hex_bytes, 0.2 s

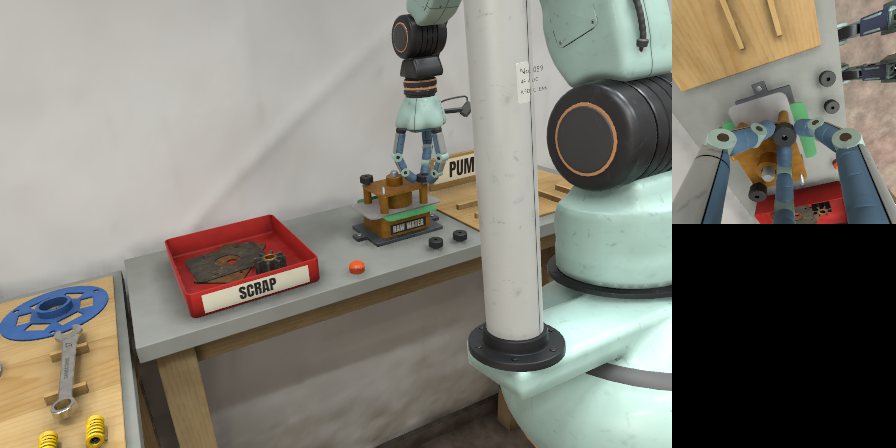R 140 297 938, 0 100 -1, -39 -1 -92, 24, tips 0 -20 148, 19 10 147, -16 10 147. Base. Camera 408, -3 38 92, 100 9 0

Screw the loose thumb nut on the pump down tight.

80580780A80E808DB1F5B8008B57BB7337957AB8827AB7AE800800800
